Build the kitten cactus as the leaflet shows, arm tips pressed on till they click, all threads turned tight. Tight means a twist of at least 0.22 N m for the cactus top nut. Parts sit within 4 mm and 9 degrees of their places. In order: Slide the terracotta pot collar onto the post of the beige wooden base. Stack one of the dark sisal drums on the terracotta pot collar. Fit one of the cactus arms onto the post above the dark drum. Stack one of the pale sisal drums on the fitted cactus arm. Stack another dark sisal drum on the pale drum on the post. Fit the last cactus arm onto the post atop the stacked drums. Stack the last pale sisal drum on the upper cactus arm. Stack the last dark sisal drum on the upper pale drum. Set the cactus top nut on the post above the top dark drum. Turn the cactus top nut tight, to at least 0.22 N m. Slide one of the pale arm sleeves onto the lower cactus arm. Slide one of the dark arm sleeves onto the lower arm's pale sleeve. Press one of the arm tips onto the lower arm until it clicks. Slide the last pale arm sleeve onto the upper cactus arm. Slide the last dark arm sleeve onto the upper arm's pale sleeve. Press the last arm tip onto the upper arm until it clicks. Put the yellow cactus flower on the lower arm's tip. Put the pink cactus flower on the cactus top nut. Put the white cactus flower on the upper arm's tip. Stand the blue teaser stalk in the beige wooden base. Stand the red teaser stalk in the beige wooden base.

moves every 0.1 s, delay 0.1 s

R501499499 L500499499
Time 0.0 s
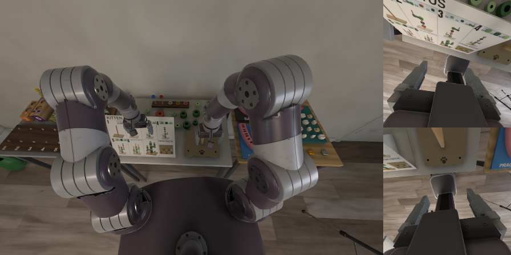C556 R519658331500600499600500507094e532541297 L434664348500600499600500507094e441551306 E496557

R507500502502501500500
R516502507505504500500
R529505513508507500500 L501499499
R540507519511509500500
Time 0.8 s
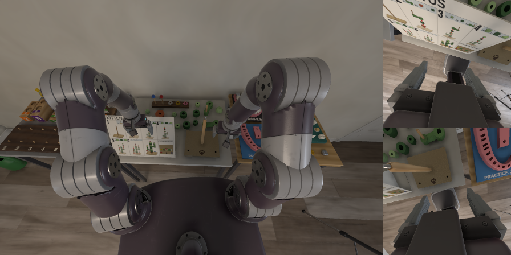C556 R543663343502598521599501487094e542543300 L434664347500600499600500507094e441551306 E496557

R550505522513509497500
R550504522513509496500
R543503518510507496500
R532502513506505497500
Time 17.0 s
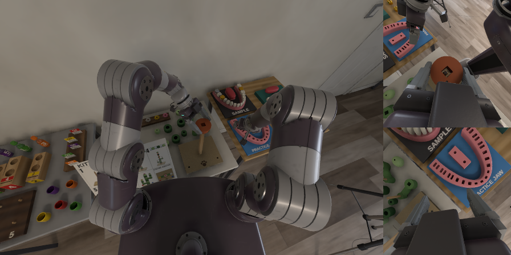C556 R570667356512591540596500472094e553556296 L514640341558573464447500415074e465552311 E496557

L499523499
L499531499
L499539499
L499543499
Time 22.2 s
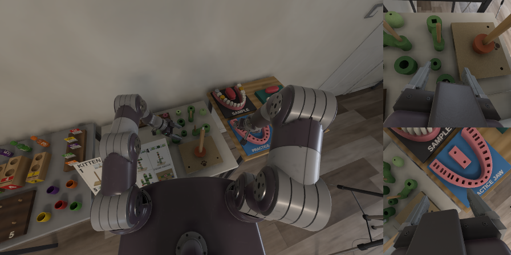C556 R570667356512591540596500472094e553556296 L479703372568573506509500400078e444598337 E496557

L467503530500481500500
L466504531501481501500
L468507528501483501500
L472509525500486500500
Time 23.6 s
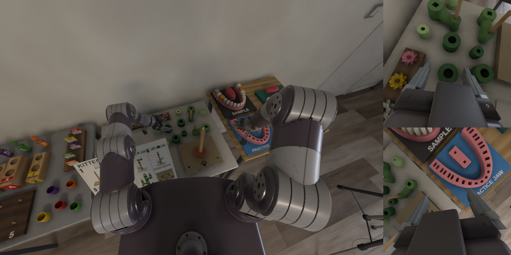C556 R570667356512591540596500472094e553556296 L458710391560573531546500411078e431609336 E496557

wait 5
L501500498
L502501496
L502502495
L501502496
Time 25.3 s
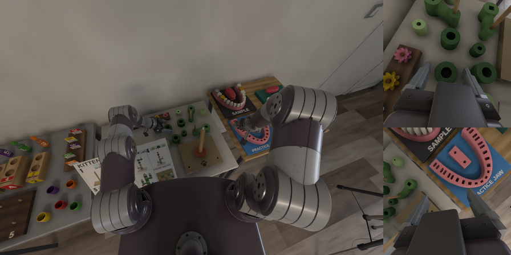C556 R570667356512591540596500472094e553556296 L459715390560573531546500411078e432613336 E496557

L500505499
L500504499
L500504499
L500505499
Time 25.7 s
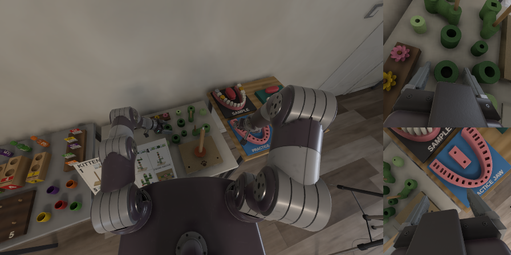C556 R570667356512591540596500472094e553556296 L459717390560573531546500411078e432616336 E496557

L500505499
L500503499
hold
hold
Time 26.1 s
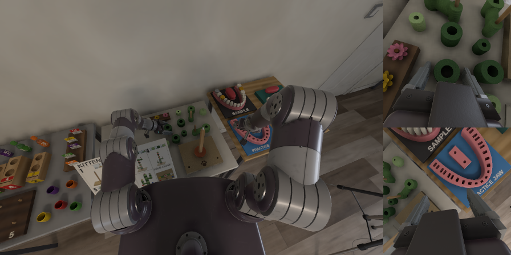C556 R570667356512591540596500472094e553556296 L459720390560573531546500411078e432618336 E496557

L500499499500500500460
L500499499500500500460
L500499499500500500460
L500499499500500500490
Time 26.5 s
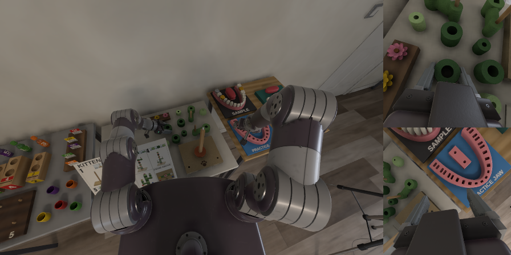C556 R570667356512591540596500472094e553556296 L459720390560573531546500411057e432618336 E496557

L500499499500500500490
L500499499500500500490
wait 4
L500486499
L501472499500499500500
L504458499500496500500
L507449499500491499500
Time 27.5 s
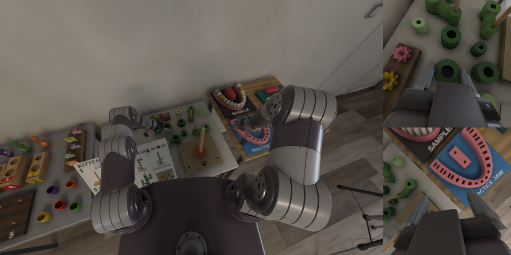C557 R570667356512591540596500472094e553556296 L459714390560574532546500411057e432612336 E496557

L513446498500489499500
L519447497500489499500
L525449496499490499500
L529452494499492500500
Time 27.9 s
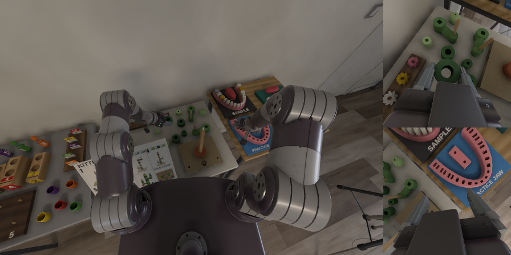C556 R570667356512591540596500472094e553556296 L464693390555573541560501420057e437589333 E496557

L532454491500492500500
L532456488500493499500
L531456483500493499500
L531457480500493499500
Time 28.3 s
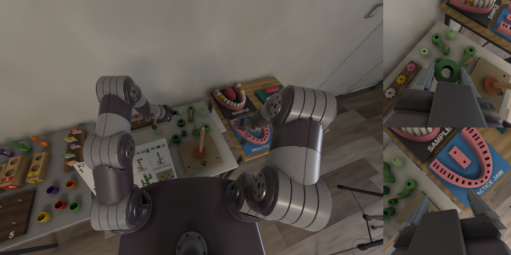C556 R570667356512591540596500472094e553556296 L477673387549573547569500428057e448569325 E496557

L530460476500494500500
L529461473500495500500
L529462469499495499500
L528464466499495499500
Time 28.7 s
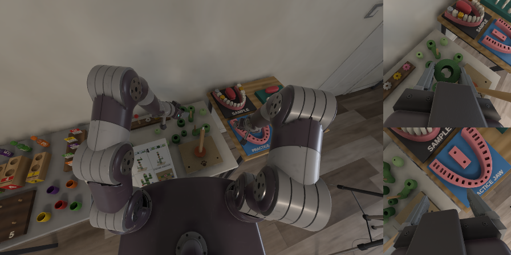C556 R570667356512591540596500472094e553556296 L489656377544573552576501435057e458554311 E496557

L527466463500496499500
L526468461500497500500
L526470460500498500500
L526473460499499499500
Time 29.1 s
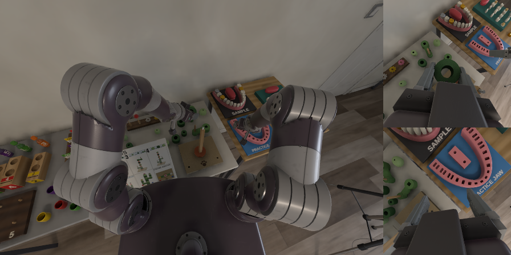C556 R570667356512591540596500472094e553556296 L501641362540573555580501441057e462542292 E496557

L525478460e499488464
L523487464499501500500e499492474
L517498475500502500500
L510506486
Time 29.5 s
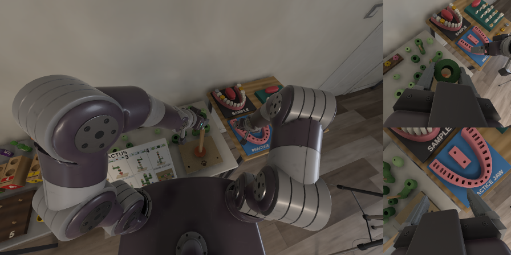C556 R570667356512591540596500472094e553556297 L511632347539573555581500442057e462537277 E496557

L504506494
hold
hold
hold
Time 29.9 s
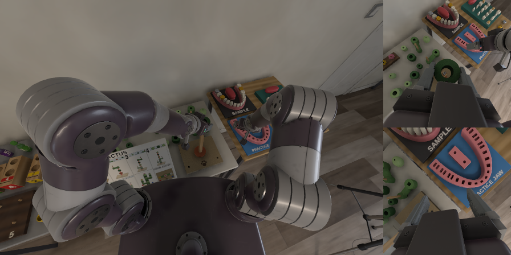C556 R570667356512591540596500472094e553556296 L513634343540573555580500440057e463537277 E496557

hold
hold
L499499499
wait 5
L499505501
L499511502501500501500
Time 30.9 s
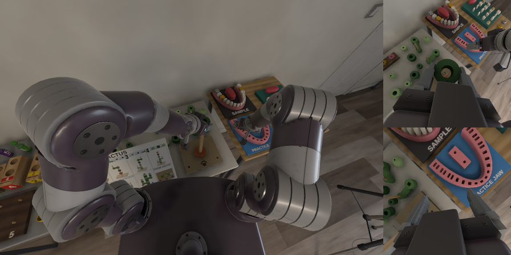C556 R570667356512591540596500472094e553556297 L513634343540573555580500440057e463537277 E496557

L499514502
L499515501
L499516499
L499517499
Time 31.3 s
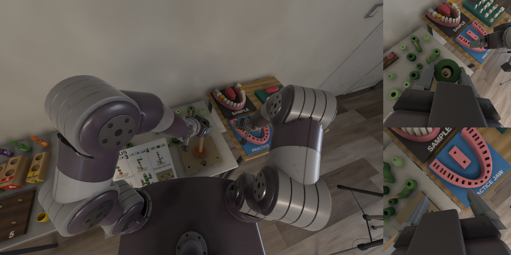C556 R570667356512591540596500472094e553556296 L513641344540573555580502440057e466540281 E496557

L500524499
L500533499
L499541499
L499545499
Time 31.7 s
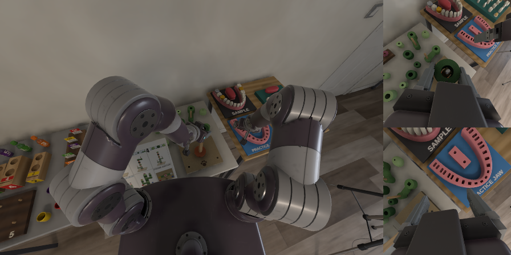C556 R570667356512591540596500472094e553556297 L513653344540573555580502440057e472546288 E496557

L499546499
L499547500
L499547500
L500546500
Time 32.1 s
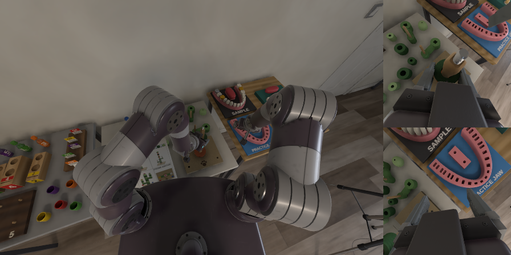C556 R570667356512591541596500472094e553556297 L513674344540573555580502440057e481561301 E496557

L500546500
L500545500
L499543500
L499538500
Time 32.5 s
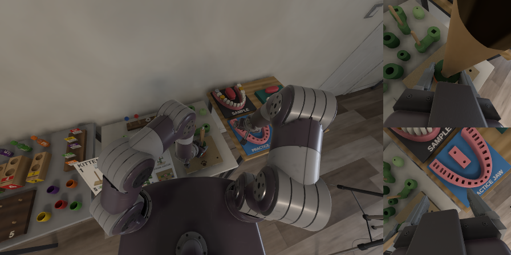C556 R570667356512591541596500472094e553556297 L513694344540573556580502440057e488580310 E496557

L499527500
L500515500
L500506500
hold
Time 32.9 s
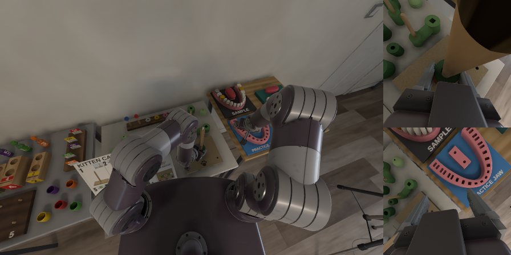C556 R570667356512591540596500472094e553556296 L513705344540573555580501440057e491593313 E496557

hold
L500499500
L500501500
L500504500
L500505500
L500504500
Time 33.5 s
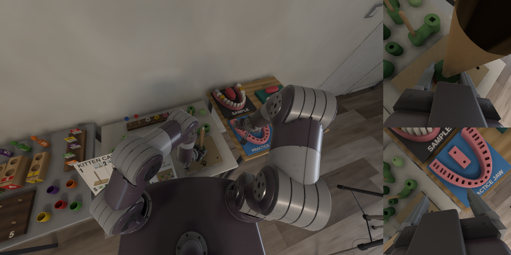C556 R570667356512591540596500472094e553556297 L513706344540573555580501440057e491594313 E496557

L499499500
hold
hold
hold
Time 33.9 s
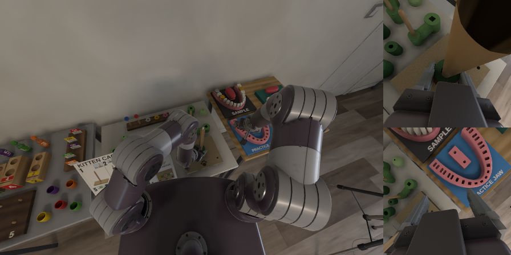C556 R570667356512591540596500472094e553556296 L513706344540573555580501440057e491595313 E496557

hold
hold
L500499500500500500521
hold
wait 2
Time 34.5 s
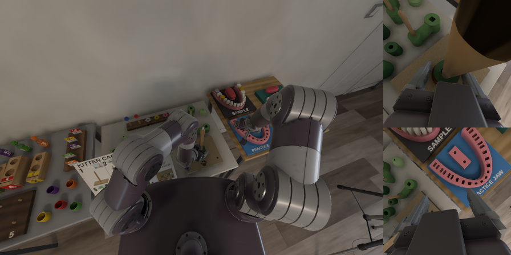C556 R570667356512591540596500472094e553556296 L513706344540573555580501440078e491594313 E496557

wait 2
R492505505 L495491492
R483512513 L490481486
R474519520 L486470482499500501500
R471522523 L486463481498500501500
